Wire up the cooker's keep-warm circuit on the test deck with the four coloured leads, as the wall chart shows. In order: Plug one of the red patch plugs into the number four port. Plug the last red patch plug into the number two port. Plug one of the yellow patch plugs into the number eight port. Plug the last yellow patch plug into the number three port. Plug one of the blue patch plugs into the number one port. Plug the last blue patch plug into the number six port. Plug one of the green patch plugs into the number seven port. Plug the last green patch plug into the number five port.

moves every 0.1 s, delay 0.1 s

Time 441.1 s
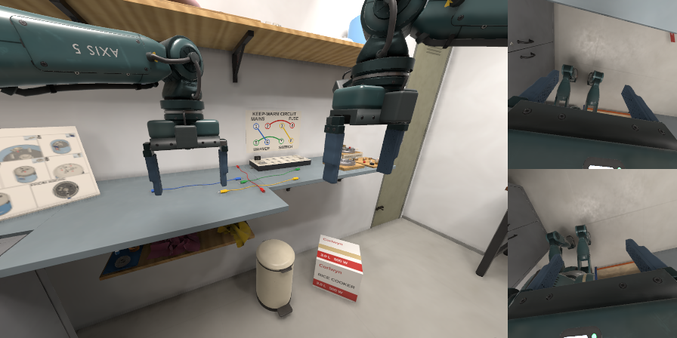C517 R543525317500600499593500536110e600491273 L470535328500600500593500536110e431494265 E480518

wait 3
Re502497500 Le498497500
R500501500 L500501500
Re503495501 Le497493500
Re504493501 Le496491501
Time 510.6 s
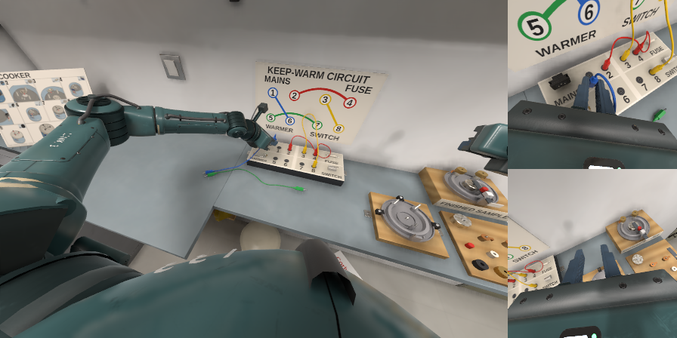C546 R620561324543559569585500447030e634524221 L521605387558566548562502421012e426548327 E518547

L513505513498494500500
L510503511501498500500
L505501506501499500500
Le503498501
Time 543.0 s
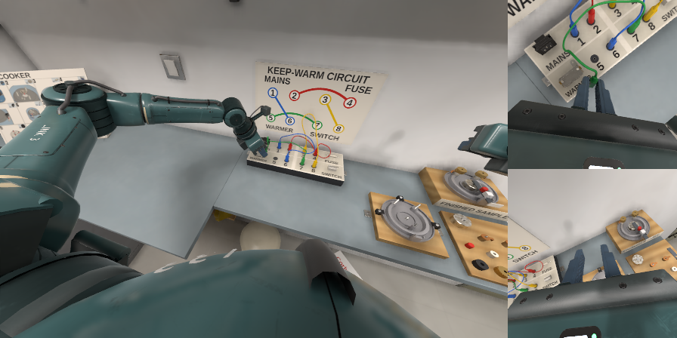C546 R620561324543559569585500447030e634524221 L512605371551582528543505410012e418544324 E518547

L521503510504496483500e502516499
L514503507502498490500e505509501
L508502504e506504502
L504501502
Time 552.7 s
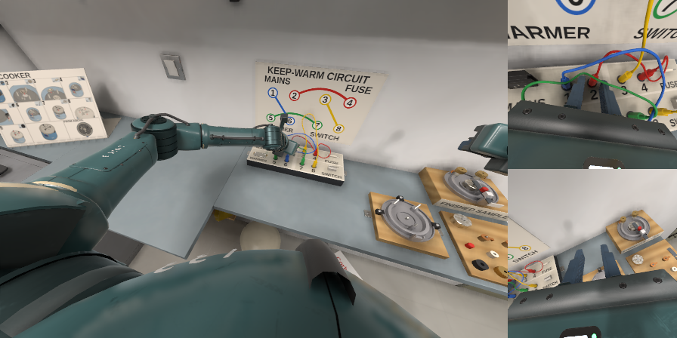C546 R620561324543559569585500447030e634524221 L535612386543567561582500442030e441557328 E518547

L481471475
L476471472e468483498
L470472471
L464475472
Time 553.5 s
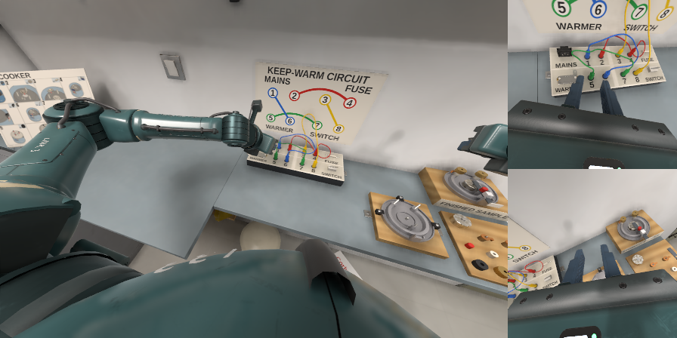C546 R620561324543559569585500447030e634524221 L508590363543567561582500442030e407546318 E518547

L462489481
L471492486
L481495491
L491498496
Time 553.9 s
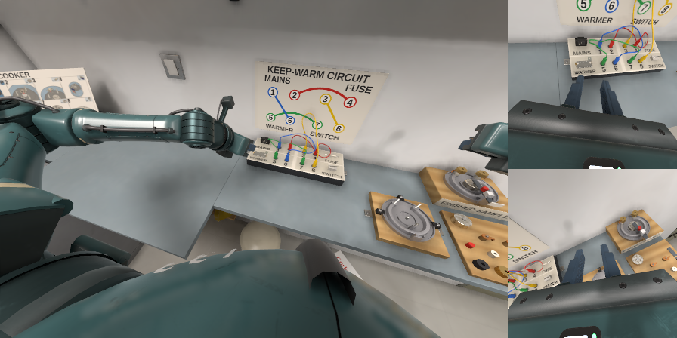C546 R620560324543559569585500447030e634524221 L493585355543567561582500442030e395542309 E518547

hold
hold
hold
hold
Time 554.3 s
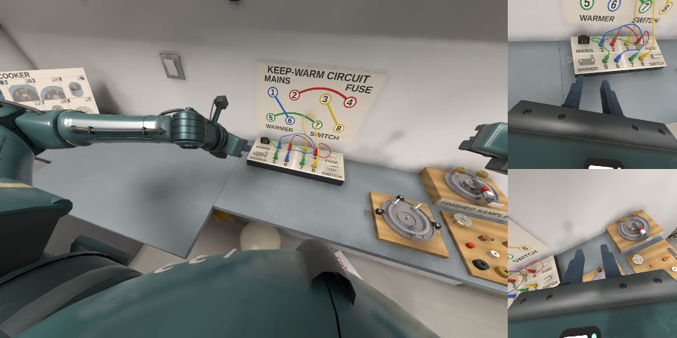C546 R620560324543559569585500447030e634524221 L492585355543567561582500442030e394542308 E518547

hold
hold
hold
hold
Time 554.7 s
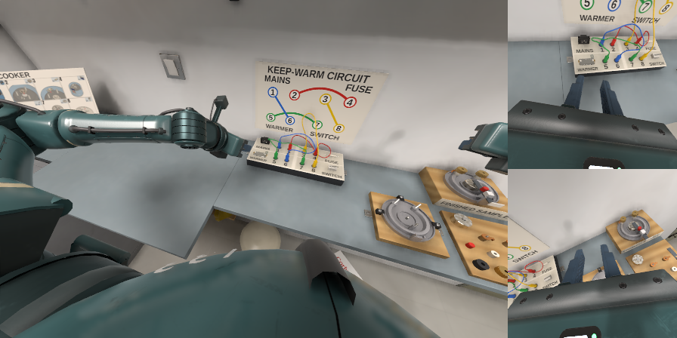C546 R620560324543559569585500447030e634524221 L492585355543567561582500442030e394542308 E518547

hold
hold
hold
hold
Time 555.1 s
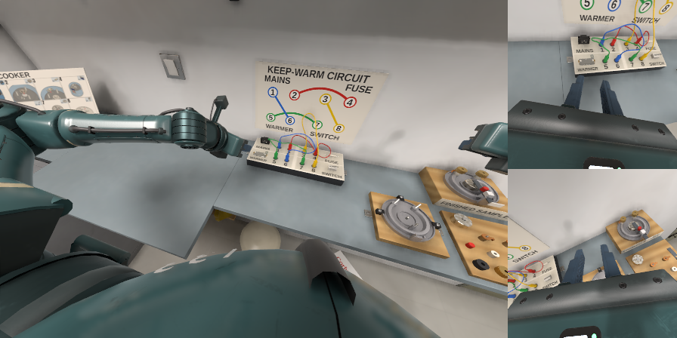C546 R620560324543559569585500447030e634524221 L492585355543567561582500442030e394542309 E518547

done
